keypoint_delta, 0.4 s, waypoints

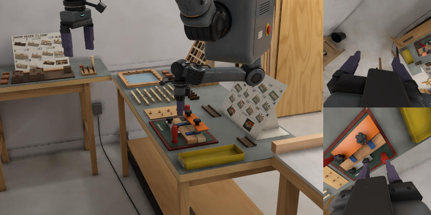R 74 715 1789, 1 100 0, -16 1 -99, 48. L -267 290 1265, 0 100 0, 47 0 88, 94. Base. Camera 883, -1 36 93, 100 2 0

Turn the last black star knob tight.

R494499499497499499501499498 L500500500 B500500500
